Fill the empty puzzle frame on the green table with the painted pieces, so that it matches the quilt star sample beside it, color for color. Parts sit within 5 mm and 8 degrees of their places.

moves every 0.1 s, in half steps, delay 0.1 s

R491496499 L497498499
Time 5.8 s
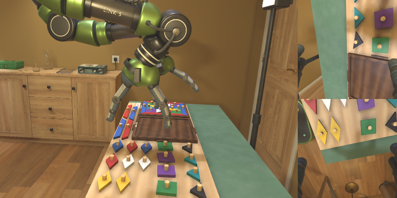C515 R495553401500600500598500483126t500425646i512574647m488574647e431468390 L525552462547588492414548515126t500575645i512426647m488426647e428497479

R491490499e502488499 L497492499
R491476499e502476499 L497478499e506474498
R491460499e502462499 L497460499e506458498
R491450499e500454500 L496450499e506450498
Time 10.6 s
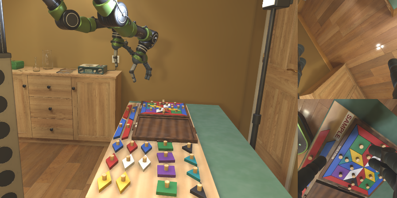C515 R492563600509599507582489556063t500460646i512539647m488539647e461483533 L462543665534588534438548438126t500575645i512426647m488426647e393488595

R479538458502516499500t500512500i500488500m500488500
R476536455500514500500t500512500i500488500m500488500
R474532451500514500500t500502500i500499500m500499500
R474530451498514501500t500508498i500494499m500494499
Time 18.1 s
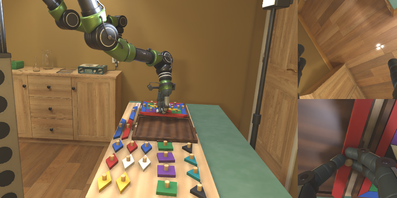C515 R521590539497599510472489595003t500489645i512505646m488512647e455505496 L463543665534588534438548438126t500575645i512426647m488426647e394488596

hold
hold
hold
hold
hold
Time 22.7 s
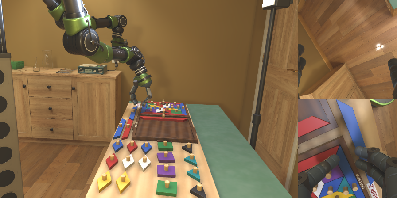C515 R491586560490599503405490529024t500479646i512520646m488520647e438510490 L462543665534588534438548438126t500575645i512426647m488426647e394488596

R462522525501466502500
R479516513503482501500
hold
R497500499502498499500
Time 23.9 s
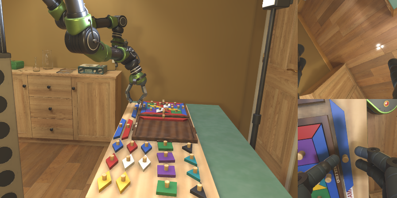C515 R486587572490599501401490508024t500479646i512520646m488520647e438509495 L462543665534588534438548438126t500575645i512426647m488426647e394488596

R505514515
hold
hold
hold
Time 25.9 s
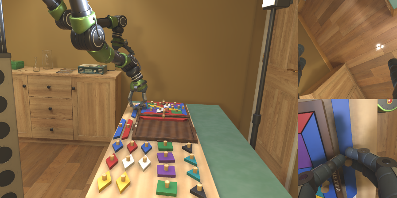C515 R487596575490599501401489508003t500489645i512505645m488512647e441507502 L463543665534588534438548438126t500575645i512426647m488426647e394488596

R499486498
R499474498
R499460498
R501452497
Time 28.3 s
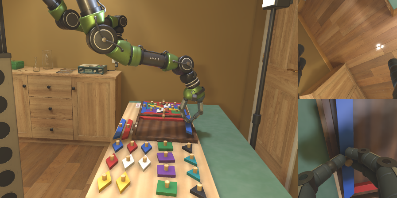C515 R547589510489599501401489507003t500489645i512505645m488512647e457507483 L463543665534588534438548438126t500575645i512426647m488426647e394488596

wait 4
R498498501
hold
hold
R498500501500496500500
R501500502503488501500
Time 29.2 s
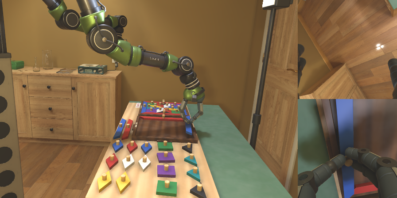C515 R547590511490599501401490507003t500489645i512505645m488512647e457507483 L463543665534588534438548438126t500575645i512426647m488426647e394488596

R503504501503486501500
R501506502503490501500
R498510501
R497510499
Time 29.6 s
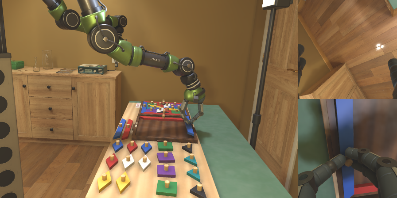C515 R548591511489599501401489501003t500489645i512505645m488512647e458507483 L463543665534588534438548438126t500575645i512426647m488426647e394488596

R497510499
R499510498
R500510500
R501510502
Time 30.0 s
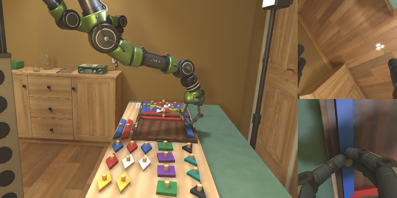C515 R548593511488599501401488500003t500489645i512505645m488512647e459506484 L463543665534588534438548438126t500575645i512426647m488426647e394488596

R501508502
hold
hold
hold
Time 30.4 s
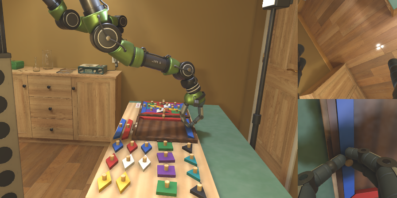C515 R548595511489599501401489500003t500489644i512505645m488513647e460506484 L463543665534588534438548438126t500575645i512426647m488426647e394488596

Rt500501500m500497499
R497500499500502500500t500501500m500500501
R497498499500504500500t500498500i500502500m500502500
Rt500497500i500503500m500503500
R497490499t500496500i500505500m500504499
R497480499t500492500i500510501m500506499
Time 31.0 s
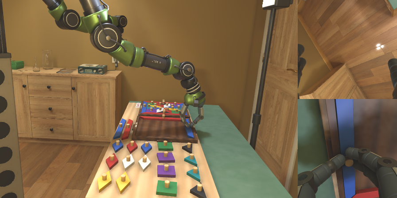C515 R548595511488599502401488502006t500488645i512507645m488515647e460506484 L463543665534588534438548438126t500575645i512426647m488426647e394488596

R497468499i500511501
R494458500t500495501
R477458499500502500500i500506501
R453464498499504498500
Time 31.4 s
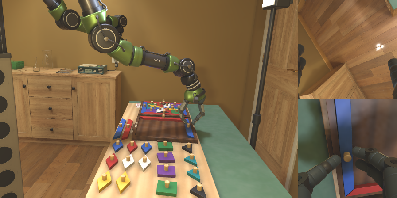C515 R548590511489599502401489502021t500480645i512517646m488520646e458507483 L463543665534588534438548438126t500575645i512426647m488426647e394488596

R411478496497514499500t500499500
R373488496498522501500
R350496495498528501500
R341498495500530500500
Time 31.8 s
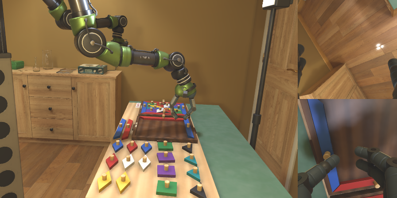C515 R535586511489599502401489509024t500479645i512520646m488520646e444511480 L463543665534588534438548438126t500575645i512426647m488426647e394488596

R341498495500532500500
R341500493500532500500
R343500493498532501500
R345502494499530503500
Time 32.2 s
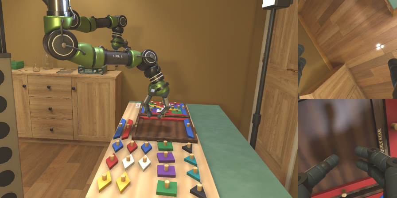C515 R506585511491599503405490528024t500479645i512520646m488520646e422512469 L462543665534588534438548438126t500575645i512426647m488426647e394488596

R360506494501528502500
R377514495501524502500
R406522496501518502500
R436524497501512502500
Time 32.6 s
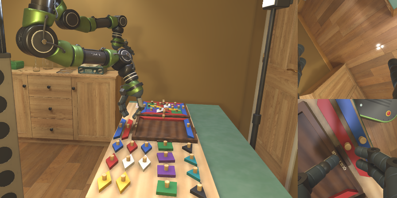C515 R481586510491600505411490544024t500479645i512520646m488520646e410510456 L462543665534588534438548438126t500575645i512426647m488426647e394488596

R466518498
hold
hold
hold
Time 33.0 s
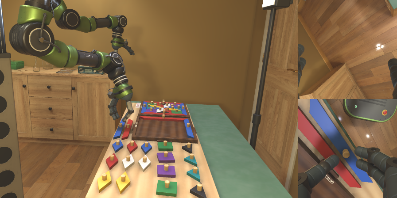C515 R473590510491599505413490549024t500479645i512520646m488520646e410508451 L463543665534588534438548438126t500575645i512426647m488426647e394488596

hold
R499514498500502500500t500505500i500496500m500495500
R501530496
R501536497i500496500
R501530497t500505500i500496500m500495500
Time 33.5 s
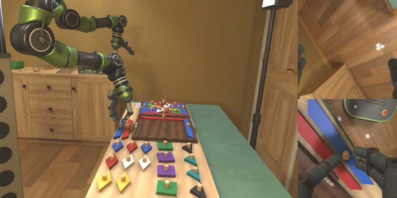C515 R473592510491599505414489550019t500482645i512517646m488518647e410509452 L462543665534588534438548438126t500575645i512426647m488426647e394488596

R499516498t500505500i500496500m500495500
Rt500505500i500496500m500495500
Rt500505500i500496500m500495500
Rt500500501i500496500m500499500
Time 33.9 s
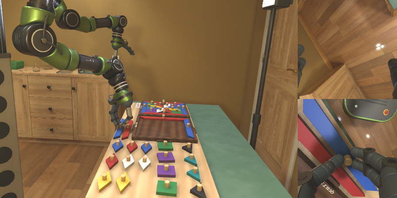C515 R473596510491599505414489550009t500487645i512513646m488513647e411509453 L463543665534588534438548438126t500575645i512426647m488426647e394488596

Rt500499500i500496501
Ri500495500m500500499
Rt500500499i500495500
Rt500503499i500499499m500497499
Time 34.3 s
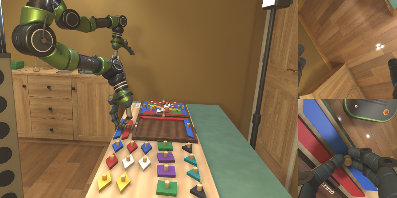C515 R473596510491599505414489550007t500487646i512509647m488513647e411509453 L463543665534588534438548438126t500575645i512426647m488426647e394488596

Rt500507498i500498499m500495499
hold
Rm500495498
Rm500493498
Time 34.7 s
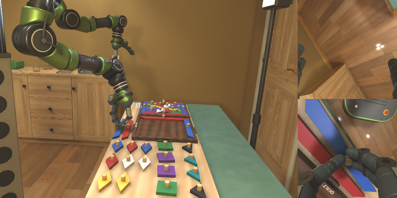C515 R473596510491599505414489550003t500489645i512506646m488513647e411509453 L463543665534588534438548438126t500575645i512426647m488426647e394488596

Ri500499499
R499500498
hold
hold
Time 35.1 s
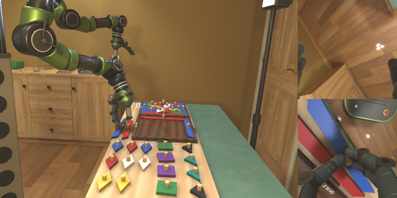C515 R473596510491599505414489550002t500489645i512505645m488513647e411509453 L463543665534588534438548438126t500575645i512426647m488426647e394488596

R499488498
R499476498
R499462498
R500454500
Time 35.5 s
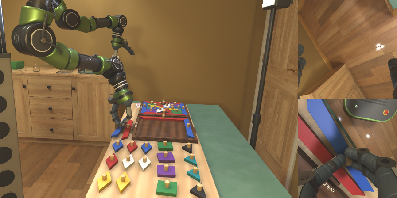C515 R473594509491599505414489550002t500489645i512505645m488513647e410509452 L463543665534588534438548438126t500575645i512426647m488426647e394488596

R511446501500498500500
R526446504500496500500
R555462510500494500500
R578482515500492500500
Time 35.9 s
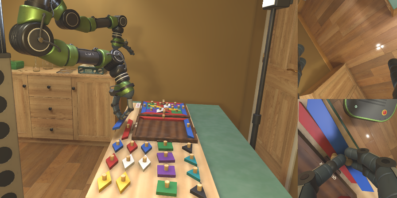C515 R475586510491599505413489549002t500489645i512505645m488513647e409509452 L462543665534588534438548438126t500575645i512426647m488426647e394488596

R586502515500492500500
R578514513500492500500
R557520509
R538522507499496498500
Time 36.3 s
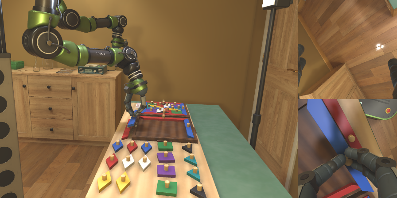C515 R489585512490599505411489545002t500489645i512505645m488513647e415511462 L463543665534588534438548438126t500575645i512426647m488426647e394488596

R520522502
R506522500
hold
hold
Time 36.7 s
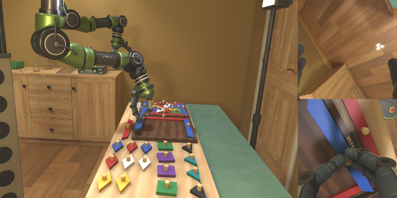C515 R494589513490599504410489543002t500489645i512505645m488513647e418512465 L463543665534588534438548438126t500575645i512426647m488426647e394488596

hold
hold
R499500498503500501500
R499502498505498503500
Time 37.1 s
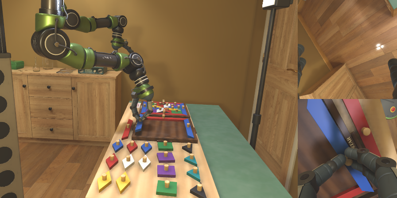C515 R494590513491599504410490543002t500489645i512505645m488513647e418512465 L463543665534588534438548438126t500575645i512426647m488426647e394488596

R499504498506498505500
R499506498
R499508498503500501500
R499510498t500503499m500493497
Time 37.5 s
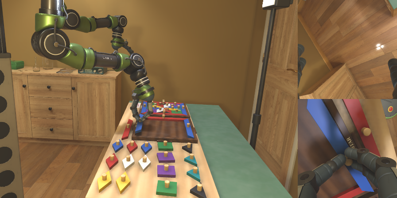C515 R494591513488599507410487542002t500489645i512505645m488513647e418512466 L463543665534588534438548438126t500575645i512426647m488426647e394488596

R499512498
R497512499
R498510501
R499510503
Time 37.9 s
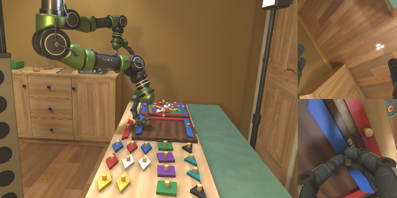C515 R494593513488599507410486542002t500489646i512505645m488512647e418512466 L463543665534588534438548438126t500575645i512426647m488426647e394488596

R499508503
hold
hold
Rt500502499m500495498
R497500499500502500500t500501500m500498500
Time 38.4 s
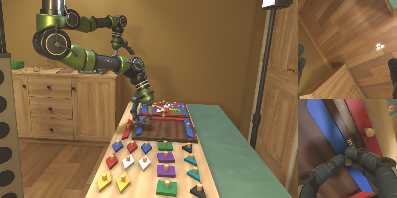C515 R494594514488599507410486542002t500489645i512505645m488512647e419512466 L463543665534588534438548438126t500575645i512426647m488426647e394488596

R497500499500504500500t500499500i500501500m500501500
R497498499500504500500t500498500i500503500m500502500
R497492499t500497500i500504500m500503500
R500482500t500496500i500505500m500504500
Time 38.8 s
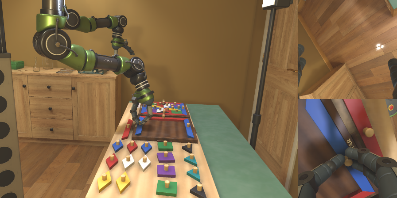C515 R494594514488599507411486544005t500487646i512506645m488514647e419512466 L463543665534588534438548438126t500575645i512426647m488426647e394488596

R499470498t500492500i500511501m500508500
R497460499500502500500i500511502m500505500
R495460497500508500500
R488468495497520499500i500505501
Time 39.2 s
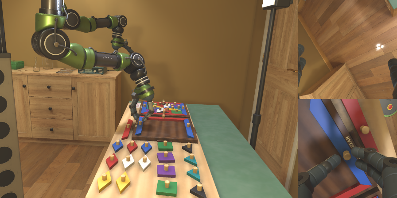C515 R494589514489599508412486545021t500480646i512516646m488520647e418512466 L463543665534588534438548438126t500575645i512426647m488426647e394488596

R481480493496542499500
R474490491496562499500i500502500
R470496491496576499500
R468500491497582499500
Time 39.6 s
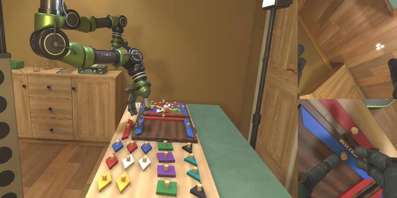C515 R491586513491599509427488567024t500479646i512520647m488520647e418512465 L463543665534588534438548438126t500575645i512426647m488426647e394488596

R470500491497584499500
R470500491498584501500
R470498491498584501500
R470500491499582503500
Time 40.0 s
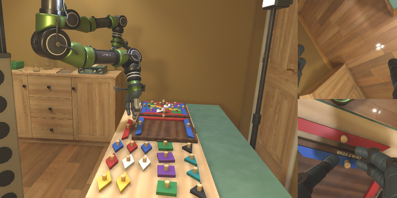C515 R486586511497599510470489595024t500479646i512520647m488520647e419512465 L463543665534588534438548438126t500575645i512426647m488426647e394488596

R472506492500574500500
R477514493500564500500
R481520493500548500500
R488522495501534502500
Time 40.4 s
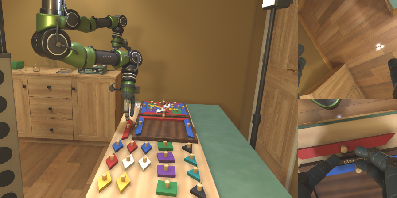C515 R481587510502599510514489598024t500479646i512520647m488520647e419512465 L463543665534588534438548438126t500575645i512426647m488426647e394488596

R493516498501518502500
hold
R497500499500502500500
hold
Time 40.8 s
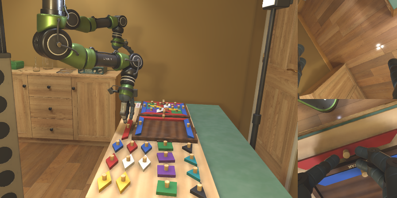C515 R480590510502599510525489596024t500479646i512520647m488520647e419512466 L463543665534588534438548438126t500575645i512426647m488426647e394488596

hold
R500516500t500505500i500496500m500494500
R500530500i500495500
R498534501t500505500i500495500m500494500
R498528501t500505500i500495500m500493499
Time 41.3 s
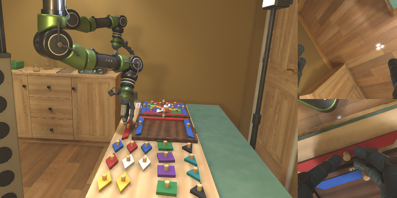C515 R480593510503599510526489596016t500483646i512517647m488516647e420512466 L463543665534588534438548438126t500575645i512426647m488426647e394488596

R497516499t500505500i500495500m500493499
Rt500505500i500495500
Rt500501500i500495500m500499500
R499500498i500495500
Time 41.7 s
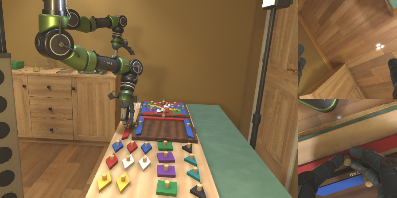C515 R480596510503599510525489596007t500487646i512511647m488511647e421512467 L463543665534588534438548438126t500575645i512426647m488426647e394488596

Ri500495500
Ri500495500
Rt500505498i500498498m500496498
Rt500507497i500498498m500495498
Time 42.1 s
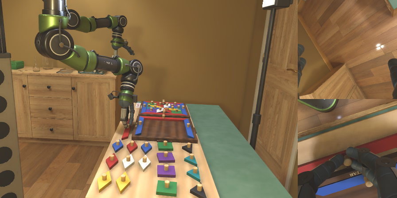C515 R480596510503599510525489596005t500486646i512506647m488512647e421512467 L463543665534588534438548438126t500575645i512426647m488426647e394488596

Rm500495498
Rt500505498m500494498
hold
R497498499t500504499
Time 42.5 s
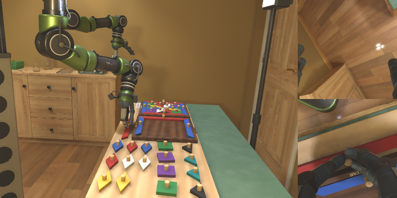C515 R480596510503599510525489596003t500489645i512505645m488512647e421512467 L463543665534588534438548438126t500575645i512426647m488426647e394488596

R497488499m500493498
R497476499
R499462498
R501454497500498500500
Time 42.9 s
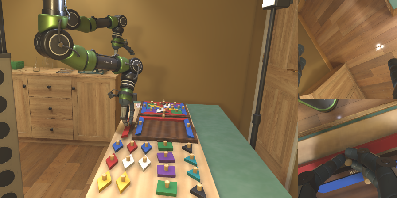C515 R480594510503599510525489596003t500488645i512505645m488512647e420512467 L463543665534588534438548438126t500575645i512426647m488426647e394488596

R508446493500490500500
R519446488501478497500
R537462476500456500500
R552480465500438500500
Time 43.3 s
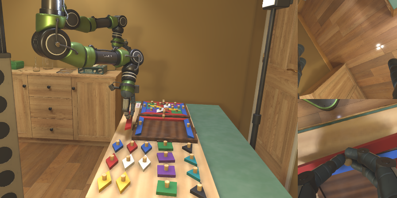C515 R482585509502599511517489598003t500488645i512505645m488512647e419512465 L463543665534588534438548438126t500575645i512426647m488426647e394488596

R564494457498426501500
R568498456499422498500
R570500455499420498500
R568500456499420498500
